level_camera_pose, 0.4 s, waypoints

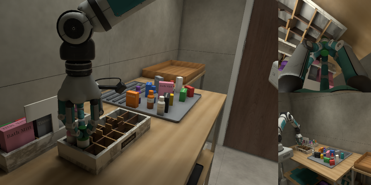R -135 261 447, 0 100 0, -78 1 -62, 15, tips 0 -15 146, 14 -5 146, 9 13 146, -9 13 146, -15 -5 146. Base. Camera 354, 1 32 95, 100 -5 0
R466565362500600500422501438015t500500500i500500500m500500500r500500500l500500500 B500500500

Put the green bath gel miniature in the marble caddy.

R466566362500600500422500438012t500499500i500500501m501500500r500501500l499500500
